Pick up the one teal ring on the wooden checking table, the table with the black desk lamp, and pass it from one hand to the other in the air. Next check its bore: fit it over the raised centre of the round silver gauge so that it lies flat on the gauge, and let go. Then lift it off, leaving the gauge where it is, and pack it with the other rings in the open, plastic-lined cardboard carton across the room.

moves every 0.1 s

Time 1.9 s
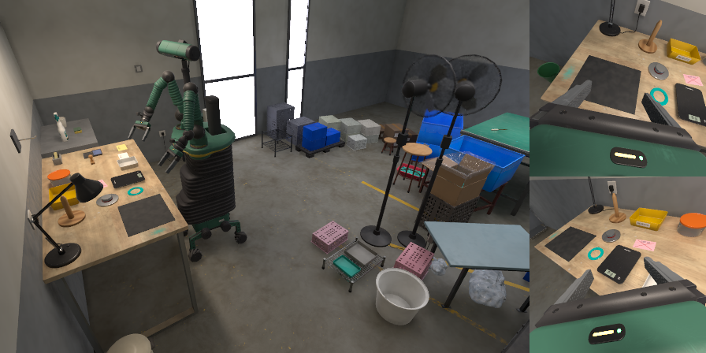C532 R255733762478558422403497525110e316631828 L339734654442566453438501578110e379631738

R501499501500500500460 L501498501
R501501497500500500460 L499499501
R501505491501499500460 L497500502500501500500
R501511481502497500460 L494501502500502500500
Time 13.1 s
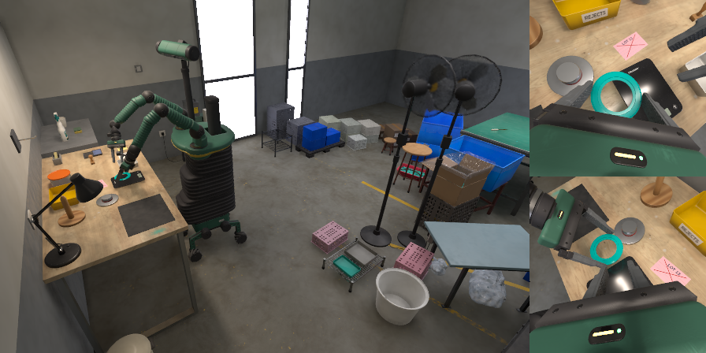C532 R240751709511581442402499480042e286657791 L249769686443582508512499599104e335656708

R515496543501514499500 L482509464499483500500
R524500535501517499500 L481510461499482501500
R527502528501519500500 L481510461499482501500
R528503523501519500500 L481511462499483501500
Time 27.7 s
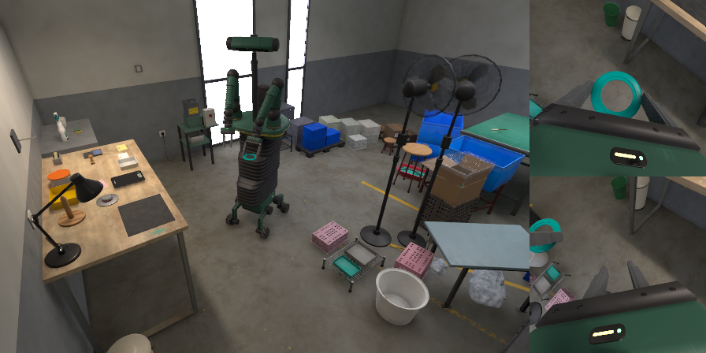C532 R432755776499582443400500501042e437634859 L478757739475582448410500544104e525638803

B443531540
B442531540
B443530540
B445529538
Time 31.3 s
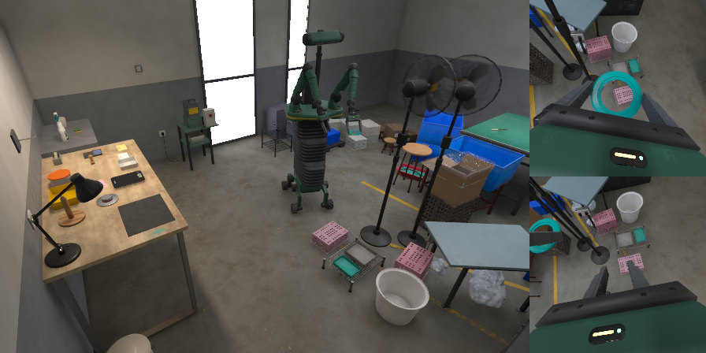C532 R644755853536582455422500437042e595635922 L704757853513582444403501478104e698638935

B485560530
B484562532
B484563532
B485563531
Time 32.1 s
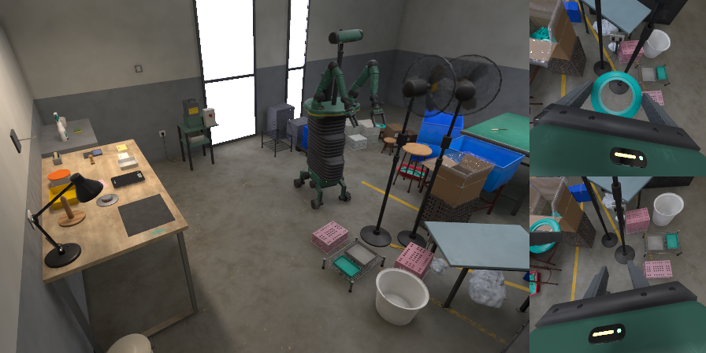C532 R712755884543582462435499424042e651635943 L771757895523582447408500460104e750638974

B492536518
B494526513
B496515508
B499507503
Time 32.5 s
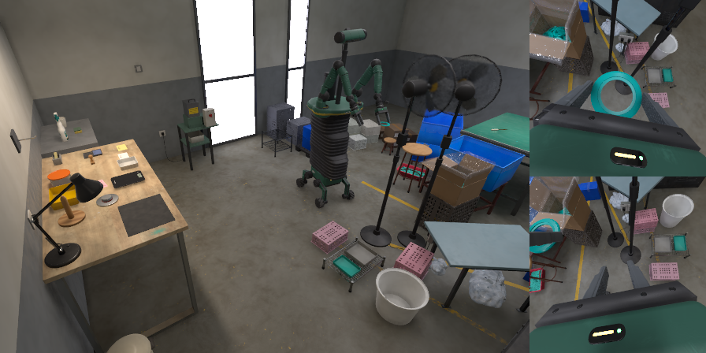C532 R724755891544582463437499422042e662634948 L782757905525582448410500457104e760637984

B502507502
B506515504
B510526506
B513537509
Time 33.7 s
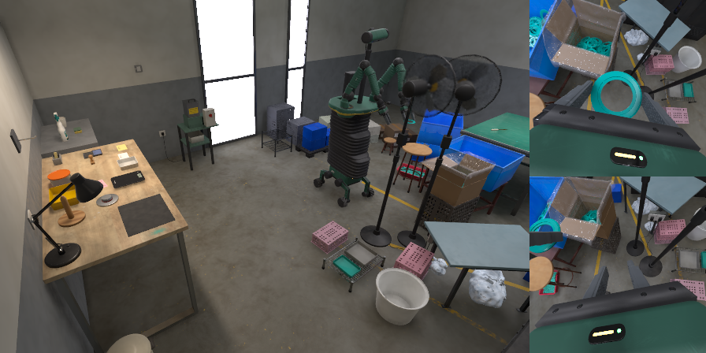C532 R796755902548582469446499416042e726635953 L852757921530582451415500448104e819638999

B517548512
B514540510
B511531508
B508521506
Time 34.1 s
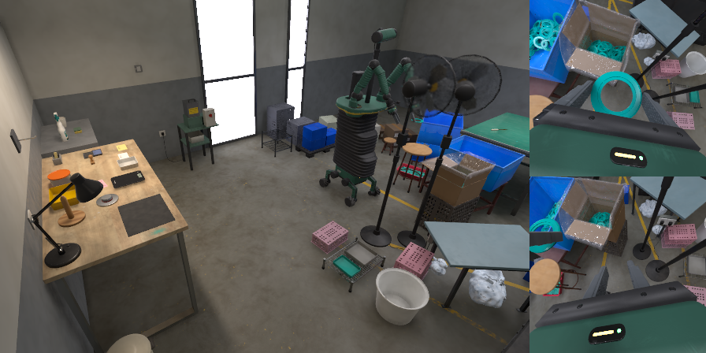C532 R816755907549582470448499414042e746634956 L872758928531582452416500446104e838637999

B504511503
B503504501
B508504500
B516509500
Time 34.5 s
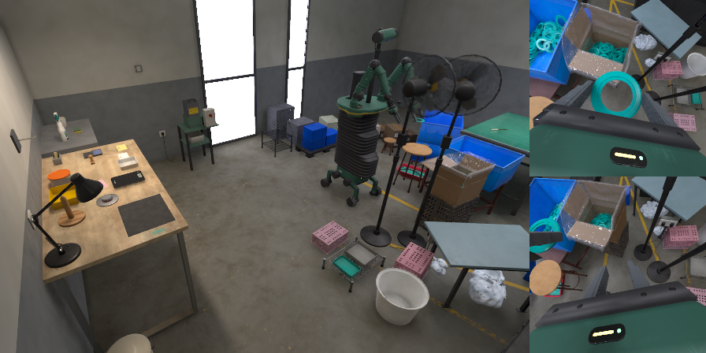C532 R818754906550581470449500414042e750634955 L873756927532581452416501445104e842637999

B525515500
B532520500
B539524499
B545526499
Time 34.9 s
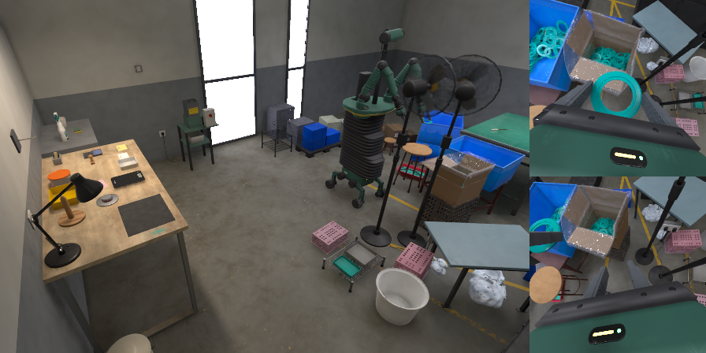C532 R835755897549582470449500414042e765635948 L890757918532582452416501445104e857638997

B550528500
B554531500
B557533499
B559533499
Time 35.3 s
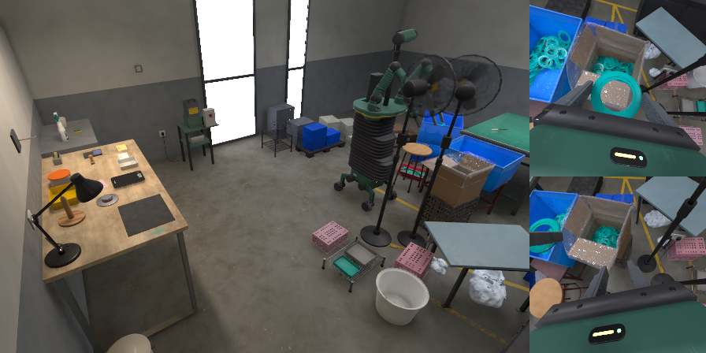C532 R856755885549582470449500414042e789635935 L911757906532582452416501446104e881638984

B559534500
B557534500
B555532500
B552530500
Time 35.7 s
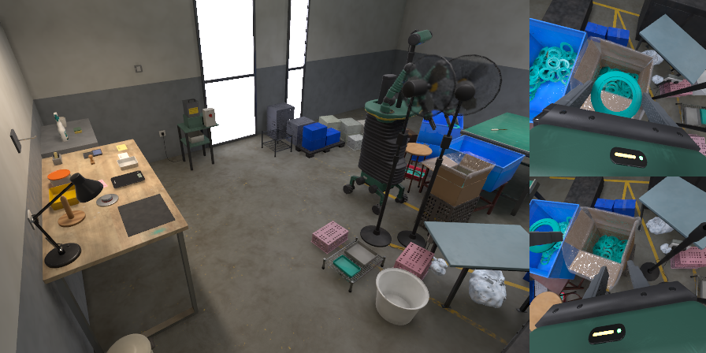C532 R885755870549582470449499414042e814635921 L941757890532582452416500445104e906638970

B548528500
B542525499
B536521499
B529516500
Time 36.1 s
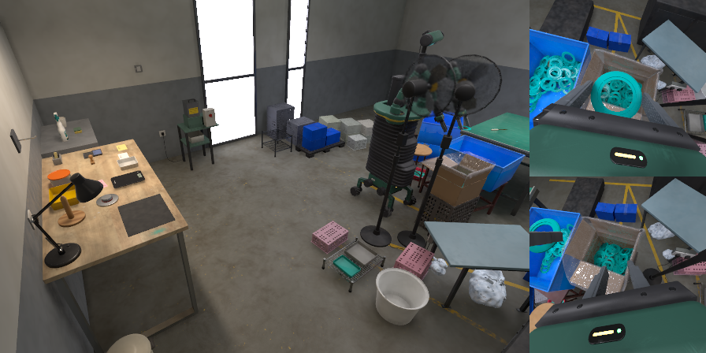C532 R903755859549582470448499414042e833635910 L959758880531582452416500446104e925637959

B521512500
B512507500
hold
hold
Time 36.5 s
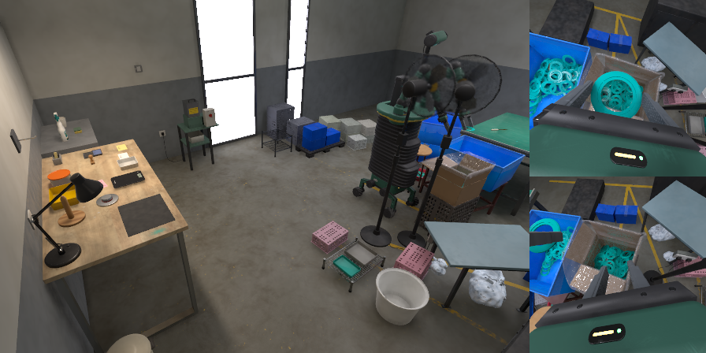C532 R908755857549582470448499414042e839634907 L963758878531582452416500446104e931637955

hold
hold
hold
hold
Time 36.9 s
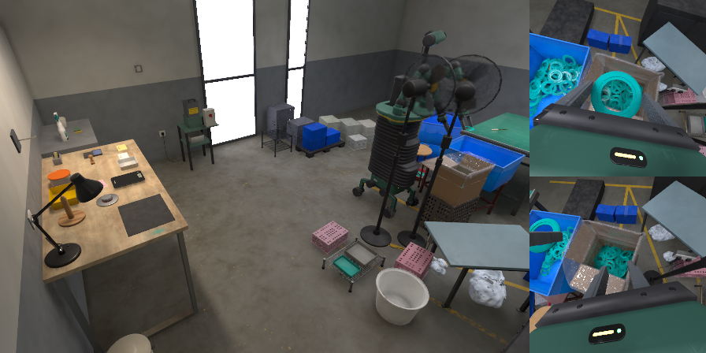C532 R907755857549582470448500414042e840635907 L962757878532582452416501446104e931638955

hold
hold
hold
hold
hold
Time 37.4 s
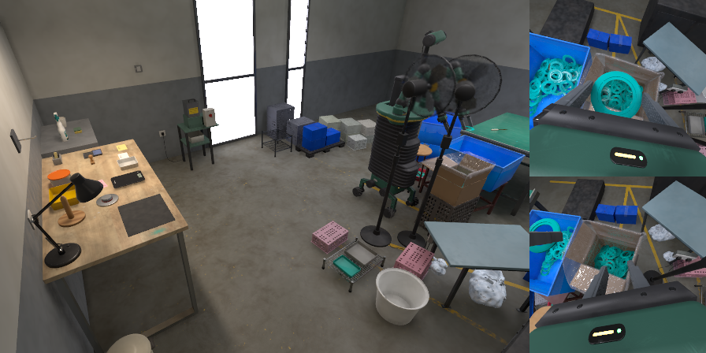C532 R907755857549582470448499414042e840635907 L963757878532582452416500446104e932638955

R499501500 L499501500
R499507501e501509500 L499507501e501509500
R499515501e499517500 L499514501e498517500
R498522501e501523500 L498521501e501523500
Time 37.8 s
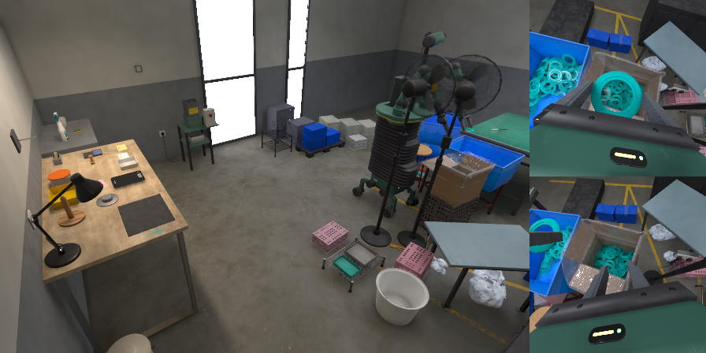C532 R907758857549582470448499414042e840638907 L963761878532582452416500446104e932641955

R498526500e507524499 L498526500e509526498
R499524500e506523499 L499524500e507525498
R500520501e501521500 L500520500e501521500
R499518501e499521500 L499518501e499521500
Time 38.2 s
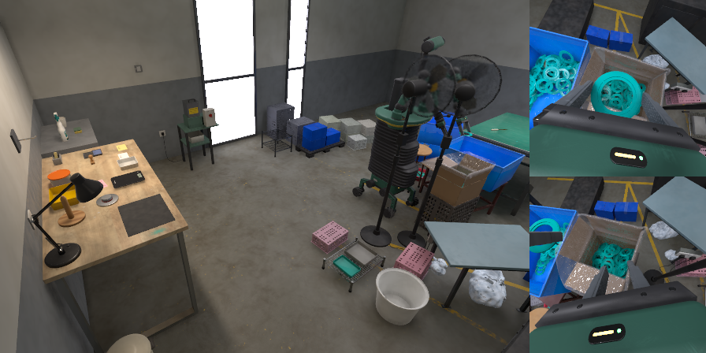C532 R907769857549582470448499414042e842648907 L963771878532582452416500446104e934651955

R498519501e499521500 L498518501e499521500
R498520501e500522500 L498519501e500521500
R499519501e499521500 L498519500e499521499
R499514500e494519500 L499515500e492518500
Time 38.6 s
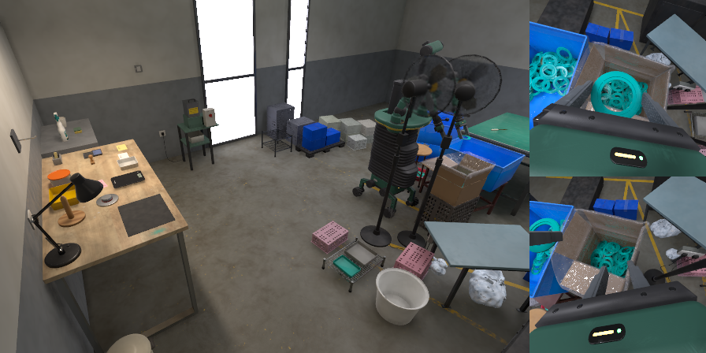C532 R907778857549582470448499414042e841657907 L963780878532582452416500446104e934660955

R499506500e493512500 Le491510500
hold
L498498501
hold
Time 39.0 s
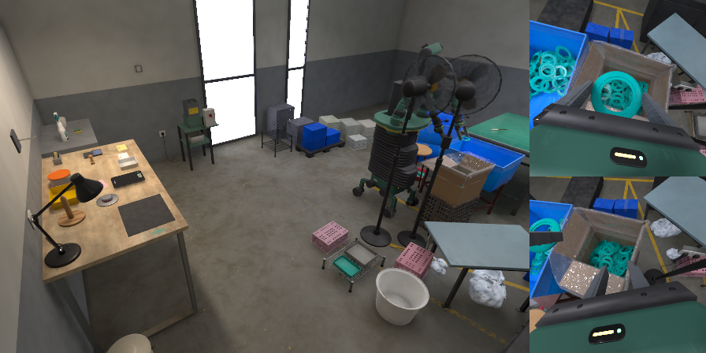C532 R907779857549582470448499414042e839660907 L962782878532582452416501446104e931663955

hold
hold
R498500501 L499499501
R498503501e501505499 L499502501e500505500
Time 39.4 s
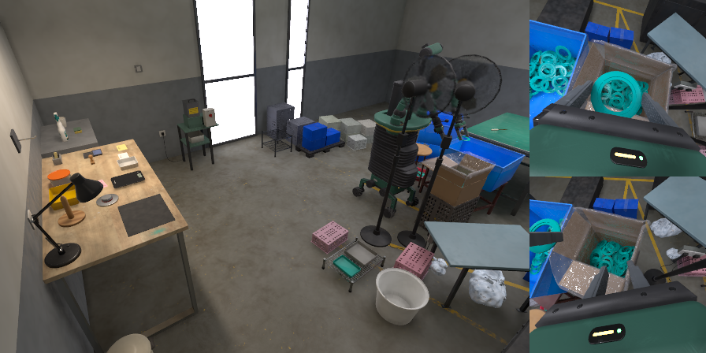C532 R907780857549582470448499414042e840660907 L963782878532582452416500446104e932663955

R499506501e500508499 L499506500e500508500
R499506500e500507499 L499505500e499507499
hold
hold
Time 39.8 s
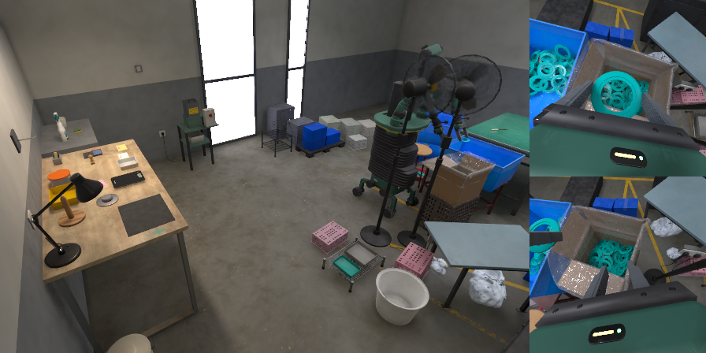C532 R907782857549582470448499414042e840662907 L963784878532582452416500446104e931665955

hold
hold
hold
L500505496
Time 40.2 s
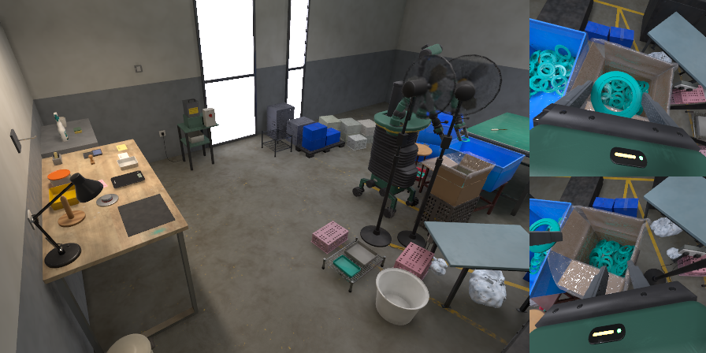C532 R907782857549582470448499414042e840662907 L963785878532582452416500446104e931665955

L501512491500501500500
L503522482501502501500
L506531475501502501500
L507538471502503501500
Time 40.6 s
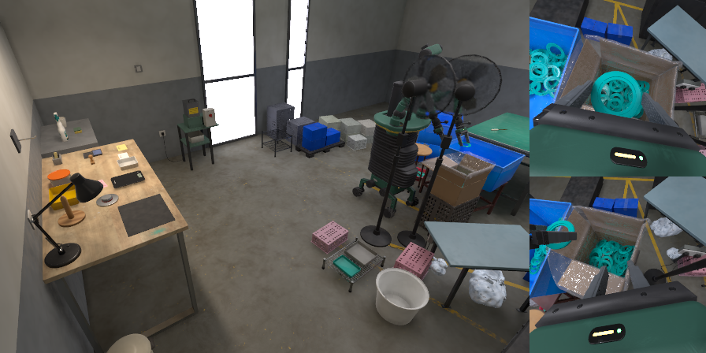C532 R907782857549582470448499414042e840662907 L965796869529583452415500448104e943673948

L507541469502503501500
L507542468501503500500
L507542469501503500500
L506543471501503501500
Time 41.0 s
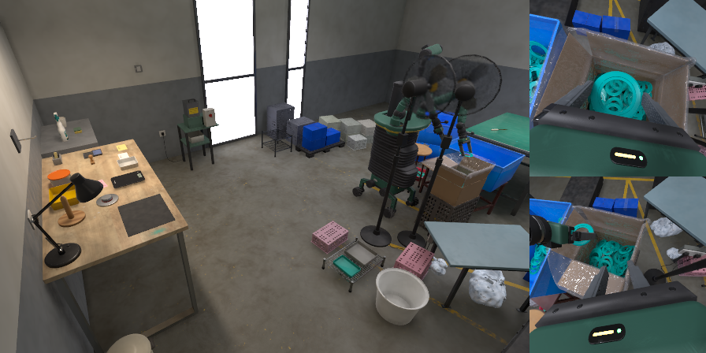C532 R907782857549582470448499414042e840662907 L969815856526585454412500452104e955691934

L506544473
L506546476500502500500
L506548480
L504550484500501500500
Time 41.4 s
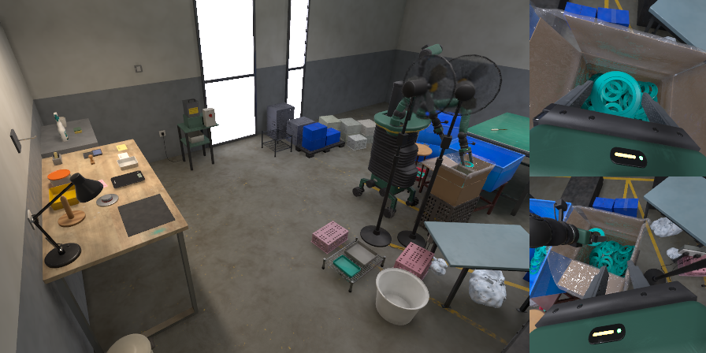C532 R907782857549582470448499414042e840662907 L971836846524586454411500454104e960710924

L504551487
L503551489
L503551492
L503552493
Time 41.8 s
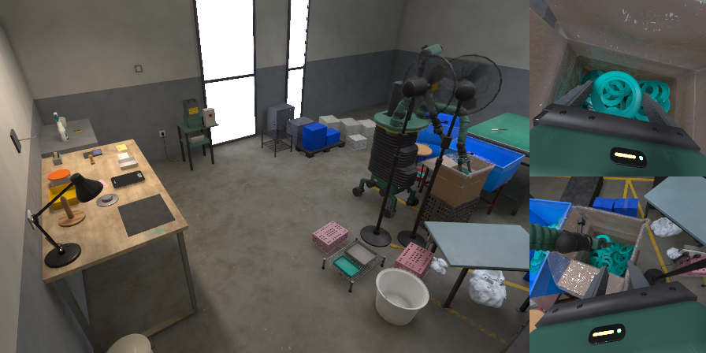C532 R907782857549582470448499414042e840662907 L973858842523586455411500454104e961732918

L503552493
L503552492
L503551492
L503547494
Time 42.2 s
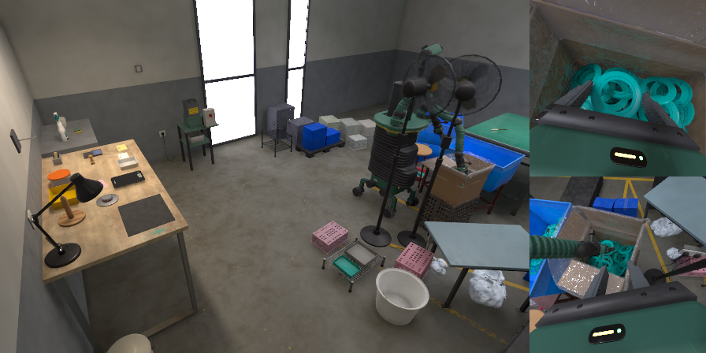C532 R907782857549582470448499414042e840662907 L975881839523586455411500454104e955755914

L503541495
L502530497
L501519498
L501513500
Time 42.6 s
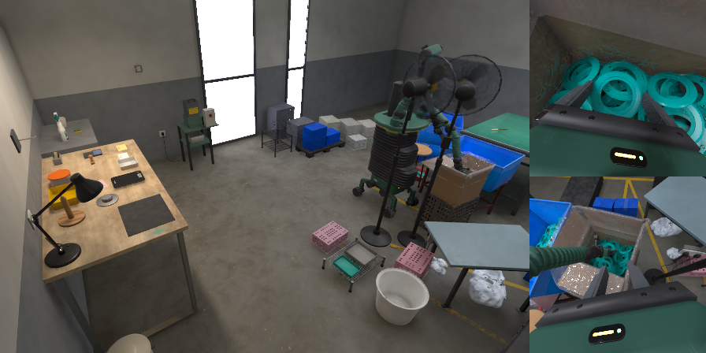C532 R907782857549582470448499414042e840662907 L976893838523586454411500454104e944771912

L500509499
L499504499
hold
hold
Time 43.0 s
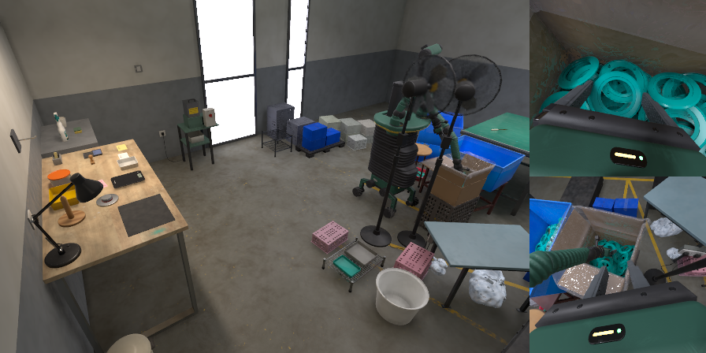C532 R907782857549582470448499414042e840662907 L976895837524585454411500454104e939775911

hold
hold
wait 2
L499501503501500500510
L499501504
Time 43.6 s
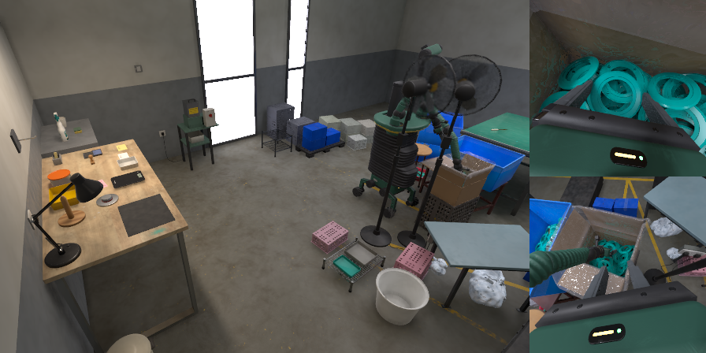C532 R907782857549582470448499414042e840662907 L976896837524586454411500454110e938775911

L499494505501500500500
L498483505
L497468503
L496458504
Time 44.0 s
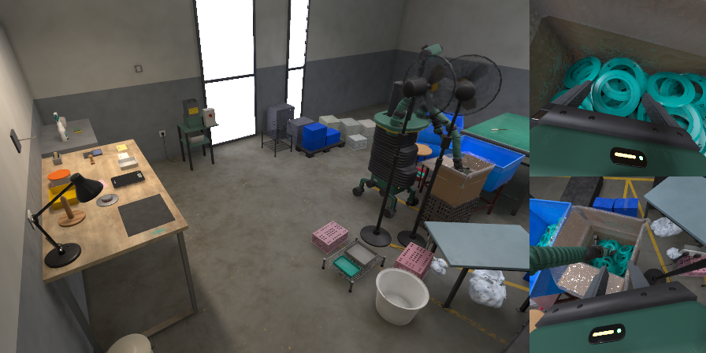C532 R907782857549582470448500414042e840662907 L975890839524586455411501454110e948767913

L495451508
L493449511
L493446513
L493445513
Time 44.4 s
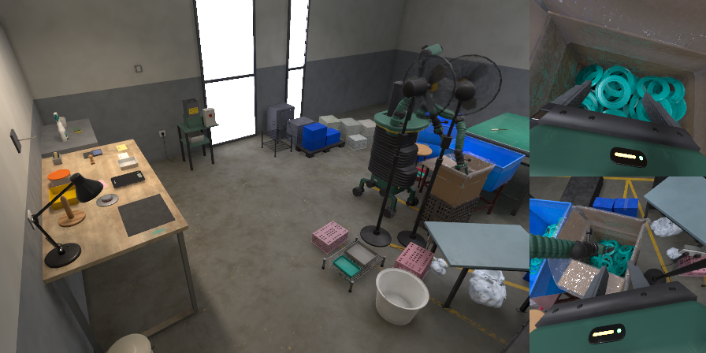C532 R907782857549582470448500414042e840662907 L973869842524586454411500454110e961747919

L493445514500500501500
L492445514
L493445514
R499498501 L493446514501500500500
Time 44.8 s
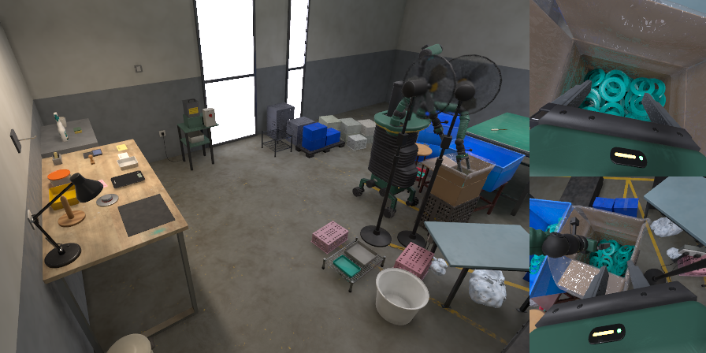C532 R907782857549582470448499414042e840662907 L970846848524585454411500454110e966726925

L493448514
L493452512e489452509
L496464509e488463505
L497476506
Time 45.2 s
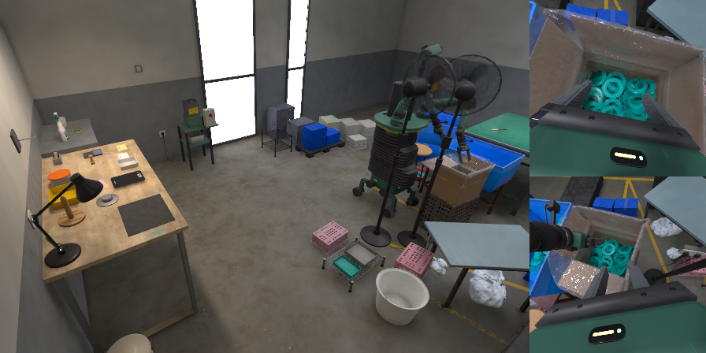C532 R907782857549582470448499414042e839662907 L968828852524585454411500454110e963707930

L498488503
hold
L499499501
hold
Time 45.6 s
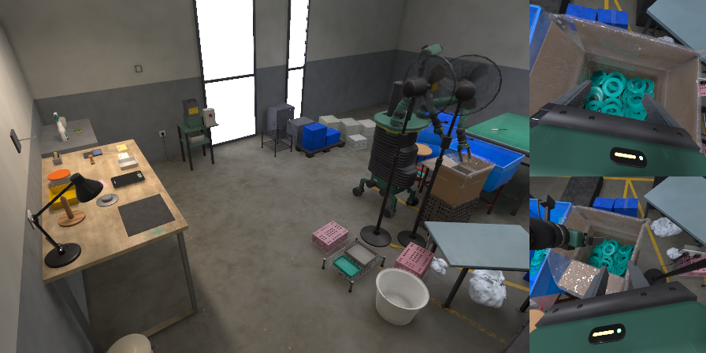C532 R907782857549582470448499414042e840662907 L968824853524586454411500454110e962703930

hold
hold
hold
hold
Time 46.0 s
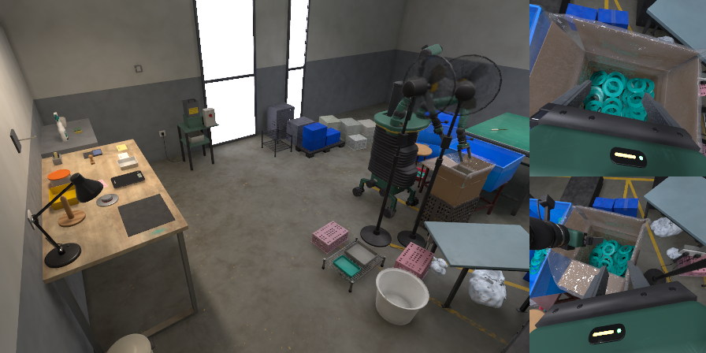C532 R907782857549582470448499414042e839662907 L968824853524586454411500454110e962703930

hold
hold
hold
hold
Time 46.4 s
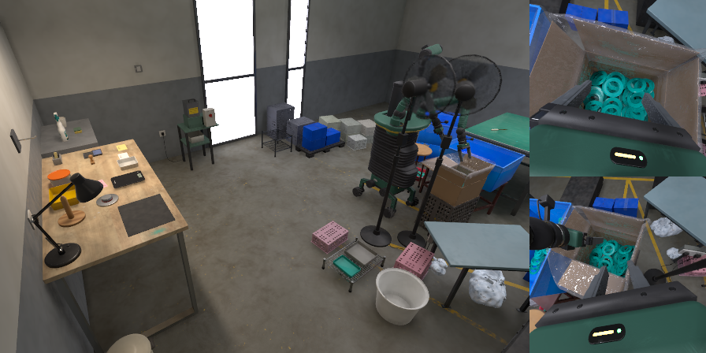C532 R907782857549582470448499414042e839662907 L968824853524586454411500454110e962703930

done
